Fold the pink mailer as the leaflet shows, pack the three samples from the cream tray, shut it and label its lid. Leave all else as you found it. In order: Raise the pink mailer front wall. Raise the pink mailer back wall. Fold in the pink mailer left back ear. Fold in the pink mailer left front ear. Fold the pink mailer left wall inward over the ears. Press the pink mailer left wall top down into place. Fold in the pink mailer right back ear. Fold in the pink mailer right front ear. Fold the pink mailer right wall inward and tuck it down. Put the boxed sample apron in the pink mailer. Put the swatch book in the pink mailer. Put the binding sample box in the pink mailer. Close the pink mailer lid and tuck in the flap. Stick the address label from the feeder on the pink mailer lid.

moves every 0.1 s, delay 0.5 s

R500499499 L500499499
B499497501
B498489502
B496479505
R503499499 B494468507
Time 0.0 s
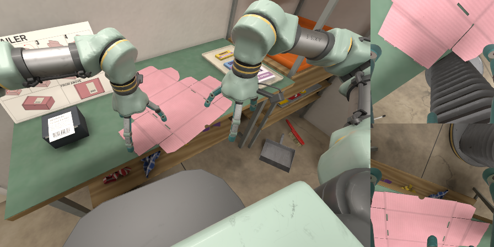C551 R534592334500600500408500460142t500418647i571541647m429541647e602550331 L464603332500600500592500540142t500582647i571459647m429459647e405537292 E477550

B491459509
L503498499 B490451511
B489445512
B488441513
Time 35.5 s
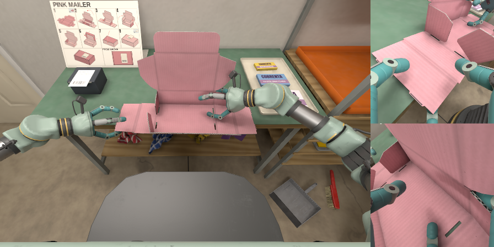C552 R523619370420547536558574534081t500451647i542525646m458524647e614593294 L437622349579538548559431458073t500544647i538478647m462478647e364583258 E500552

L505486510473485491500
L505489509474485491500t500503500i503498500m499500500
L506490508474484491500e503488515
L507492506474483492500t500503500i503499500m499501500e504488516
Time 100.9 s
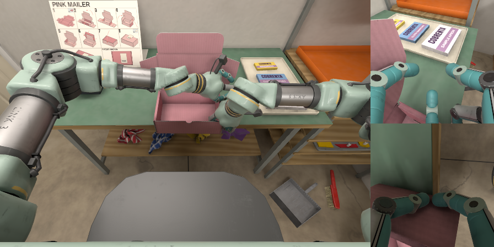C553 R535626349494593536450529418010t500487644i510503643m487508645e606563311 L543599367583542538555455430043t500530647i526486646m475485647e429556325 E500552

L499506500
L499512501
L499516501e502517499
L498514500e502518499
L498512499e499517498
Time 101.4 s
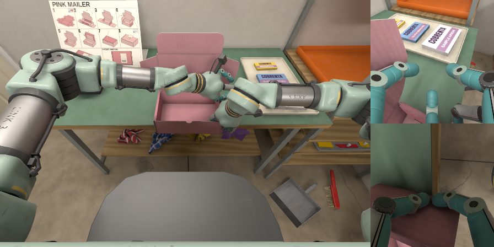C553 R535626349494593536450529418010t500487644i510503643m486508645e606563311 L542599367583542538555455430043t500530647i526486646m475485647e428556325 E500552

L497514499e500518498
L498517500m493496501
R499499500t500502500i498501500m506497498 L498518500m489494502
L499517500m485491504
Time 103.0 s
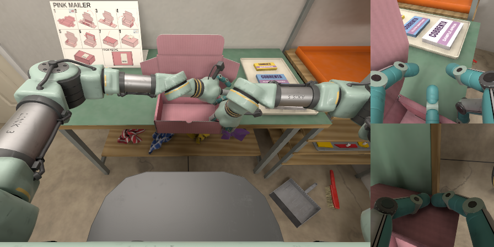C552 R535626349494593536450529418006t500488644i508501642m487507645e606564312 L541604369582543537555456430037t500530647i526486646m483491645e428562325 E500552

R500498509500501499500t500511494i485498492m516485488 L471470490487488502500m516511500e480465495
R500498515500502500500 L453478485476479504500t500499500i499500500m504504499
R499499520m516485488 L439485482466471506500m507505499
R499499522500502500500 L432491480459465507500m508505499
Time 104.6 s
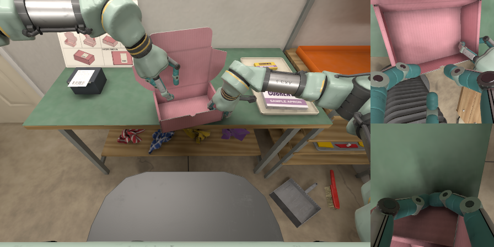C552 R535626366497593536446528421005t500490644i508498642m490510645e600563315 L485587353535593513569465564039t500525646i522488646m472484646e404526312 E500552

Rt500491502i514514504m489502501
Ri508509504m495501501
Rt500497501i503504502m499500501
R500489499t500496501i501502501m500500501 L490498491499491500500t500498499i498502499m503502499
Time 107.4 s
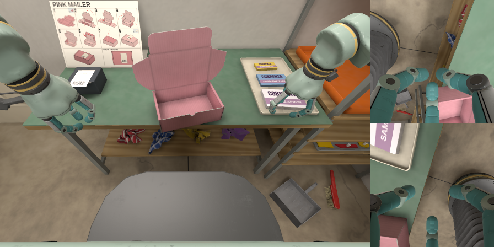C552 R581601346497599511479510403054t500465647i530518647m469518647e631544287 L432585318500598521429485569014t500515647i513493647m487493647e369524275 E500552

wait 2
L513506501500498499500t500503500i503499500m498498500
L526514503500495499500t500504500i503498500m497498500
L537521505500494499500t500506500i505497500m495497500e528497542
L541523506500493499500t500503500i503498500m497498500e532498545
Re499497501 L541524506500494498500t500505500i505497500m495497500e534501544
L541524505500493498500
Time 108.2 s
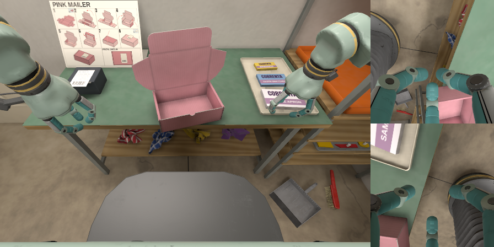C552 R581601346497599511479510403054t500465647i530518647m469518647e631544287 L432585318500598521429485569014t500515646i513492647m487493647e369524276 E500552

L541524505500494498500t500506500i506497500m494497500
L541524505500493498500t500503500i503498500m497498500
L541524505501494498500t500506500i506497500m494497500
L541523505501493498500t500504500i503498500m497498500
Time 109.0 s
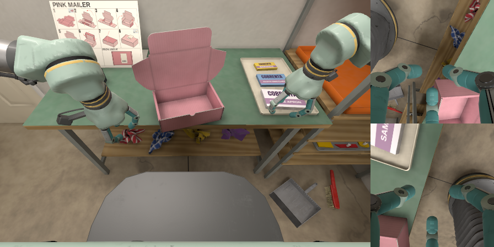C552 R581601346497599511479510403054t500465647i530518647m469518647e631544287 L456599322499598520420487559035t500525646i522487647m478487647e388526301 E500552

L536527509506497499500t500507500i506497500m494497500
L533529509508498499500t500503500i503498500m497498500
L529529510510499499500t500506500i505497500m495497500
L526528511510499499500t500503500
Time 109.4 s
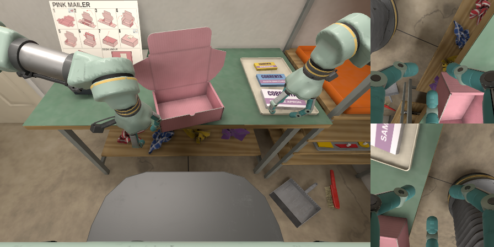C552 R581601346497599511479510403054t500465647i530518647m469518647e630544287 L469607324499598520416488553047t500532647i527484647m473484647e402531313 E500552

L521525513509500499500t500504500i504498500m496498500
L516521514508500500500t500503500i503498500
L506513517m498499500
L496506519
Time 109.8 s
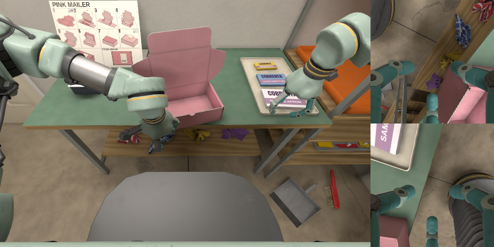C552 R581601345497599511479510403054t500465647i530518647m469518647e630544287 L482616327499597525413487548059t500538647i532481647m468481647e416537320 E500552

L488501521
L485499521
L484499522e483498496
L485499521
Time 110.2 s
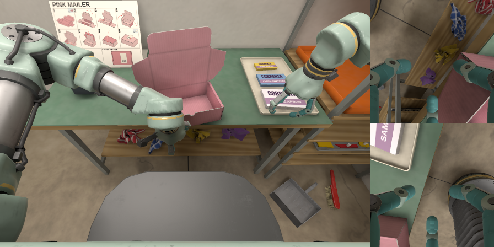C552 R581601345497599511479510403054t500465647i530518647m469518647e630543287 L489625332499594535413482546067t500542647i536479647m464479647e426544324 E500552

L486499521
L488499519
L489499518
L489497515
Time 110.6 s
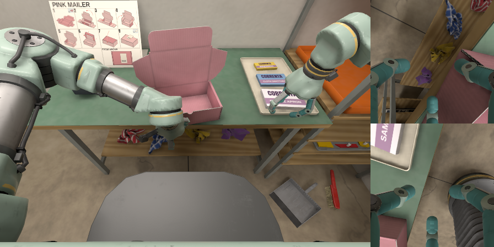C552 R581601345497599511479510403054t500465647i530518647m469518647e630543287 L487627339499593537413481545069t500543647i537479647m463479647e423545324 E500552

L487491501
L482483486500501500500t500497500i497502500m503501500
L477477477499502500500t500495499i493504498m507504498
L472473476498504501500t500497500i497502500m503502500
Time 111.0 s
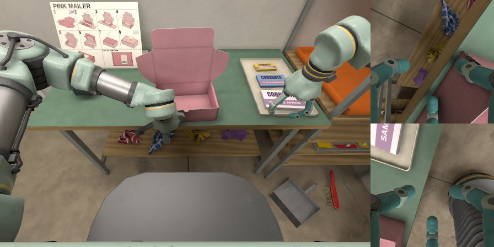C552 R581602346497599511479510403054t500465647i530518647m469518647e630544287 L483628346499593537413481545069t500543647i537478647m463479647e419546322 E500552

L470473478497504501500t500498500i498501500m502501500
L469473480497505501500t500492499i491505498m509506498e467476479
L469473481497505501500t500497500i498501500m502501500
L469473481497505502500t500496500i497502500m504502500
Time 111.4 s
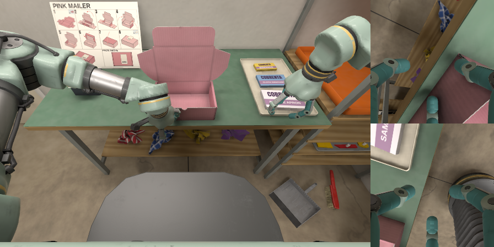C553 R581602345497599511479510403054t500465647i530518647m469518647e630544287 L479626348499593537413481546069t500543647i537479647m463479647e415545321 E500552

L469472481496505502500t500497501i498501501m502501501
R499498499500500500500 L469473481496505502500
L469474481496505501500t500496500i497502500m503502500
L470474481497504501500t500495500i496502500m504502500
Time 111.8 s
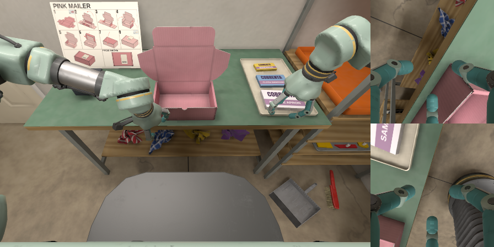C552 R581602345497599511479510403054t500465647i530518647m469518647e631544287 L470618340500594535415481550058t500538646i532482646m469482646e404538315 E500552

L470473481497504501500t500495500
L470473481497505502500t500495500i493504500m503502500
L469473481496505502500t500495500i497502500m504502500
L470474482496505502500t500495500i494504500
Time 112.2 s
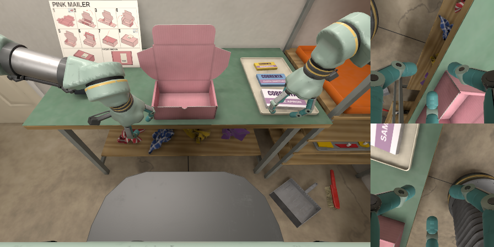C552 R581601345497599511479510403054t500465647i530518647m469518647e631543287 L460608334500595531419482555048t500532647i528484646m473484646e394529307 E500552

L470474482496505502500t500495500m503502500e476490465
L470474481497505502500t500495500i493504500m507504500e477491464
L470473481497505502500t500495500i496502500m503502500
L471475482497504501500t500495500i496502500m504502500
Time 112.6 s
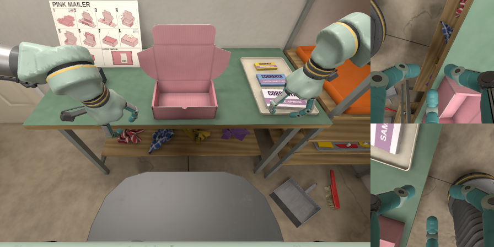C552 R581601346497599511479510403054t500465647i530518647m469518647e631544287 L450599328500596528422483560038t500527647i523486646m477486646e383525296 E500552

L479482487497503501500t500496500i497502500m504502500
Lt500496498i494503497m506504497
Lt500490495i486508493m514508493
Lt500498499i498501499m502501499
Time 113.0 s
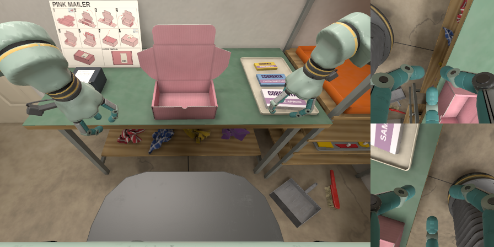C552 R581601346497599511479510403054t500465647i530518647m469518647e631544287 L440591322500597524426484565026t500521647i518490646m481489646e375522284 E500552

Lt500496499i495503498m505503498
Lt500505503i507496504m495497504
Rt500496501i504502501m497502501 Lt500501501i500500501m500500501
Rt500477502i520511502m480512502 Lt500496498i494503497m506504497
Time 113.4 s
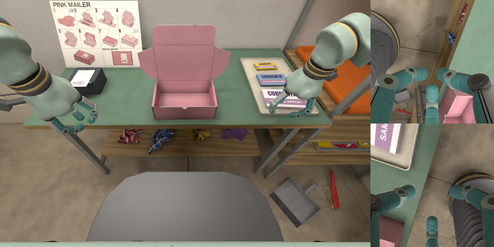C552 R581601346497599511479510403054t500465647i530518647m469518647e631544287 L433585318500598521429485569015t500515646i513493646m486492646e370521275 E500552

Rt500451497i540523497m459524497 Lt500490495i487507493m512507493
Rt500440486i555532486m445532486 Li489506493
Rt500450480i548528480m452527480
Rt500471483m471517482 Li492504495
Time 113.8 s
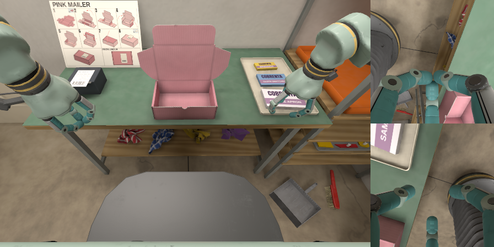C552 R581601346497599511479510403054t500465647i530518647m469518647e631544287 L432585318500598521429485569004t500511644i507496643m492495643e370521275 E500552

Rt500487490 Li493504495
Lm508504495
Rt500494494
Ri501500499 Lt500507503i509495504m492495504
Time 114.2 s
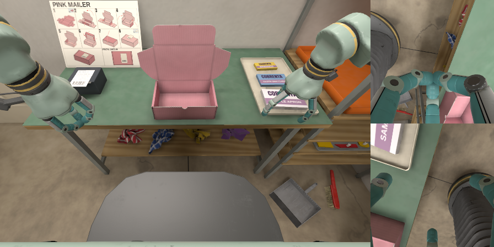C552 R581601346497599511479510403138t500421645i566538646m434538647e631544287 L432585318500598521429485569000t500508643i506497643m494497643e370521275 E500552

hold
R508499495499501500500t500502501i498499502m502499502
R521499489498502500500t500507504i491495507m508495507
R534498483497503499500t500505504i495497503m505497503 L500498499i501499500
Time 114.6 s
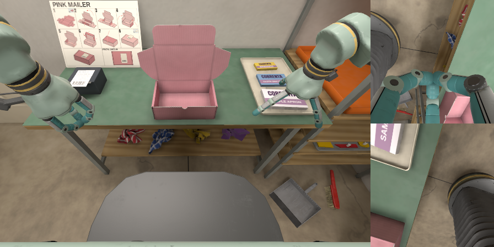C552 R581601346497599511479510403142t500392629i595555630m405555629e631544287 L432585318500598521429485569000t500508643i506497643m494497643e370521275 E500552

R542498479497504499500t500505504
R544498478497504499500t500503503i498499500m502499500
R544499478497504499500t500504504i497498502m503498502 Li499500500m501500500
R544499478497504499500t500504504i495497504m505497504
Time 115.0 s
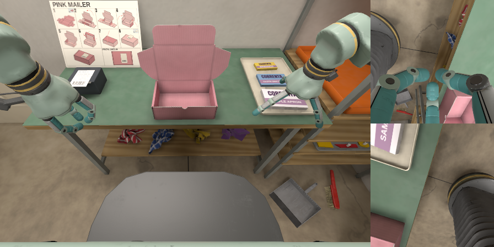C552 R582601345497599511479510403142t500391627i595555629m405555629e631544287 L432585318500598521429485569013t500514646i513493646m487493646e370521275 E500552

R544499478497504499500t500504504i495497504m505497504
R536499482497503500500t500502501i498499501m501499501
R523499488t500508504i491495505m509495505
Rt500501500i499500500m501499500
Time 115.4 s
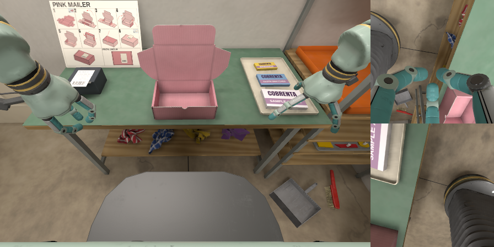C552 R594601340498600508475507403142t500397632i589551633m411552633e636544278 L432585318500598521429485569015t500515646i514492646m486492647e370521275 E500552

Rt500505503i494497504m506496504
R500498499500500499500t500507504i490495506m510494506
R499498499t500511505i486492507m515492507
Rt500496498i505503497m495503497
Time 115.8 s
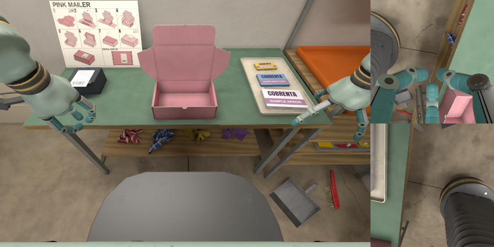C552 R608601333499600504471504404142t500402636i584548637m416549637e641545268 L432584318500598521429485569014t500515646i513492646m487492647e370521275 E500552

B501500501
Rm488507494 B507499510
B518498527
B530497544
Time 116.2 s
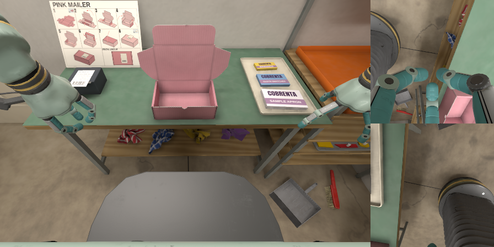C552 R611601332499600503471503404142t500408639i578545641m422545640e641546266 L432585318500598521429485569014t500515646i513492646m487492647e370521275 E500552

B539496556
B544496562
B543497561
B536497553
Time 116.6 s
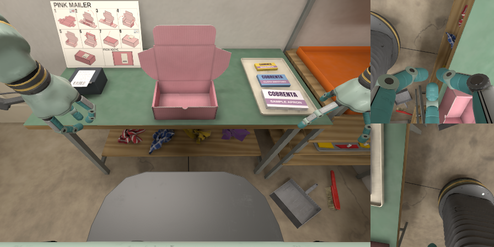C552 R611601332499600504471503404142t500405638i581547639m418547639e641546267 L432584318500598521429485569014t500515646i513492646m487492647e370521276 E500552

B526498539
B514499521
hold
hold
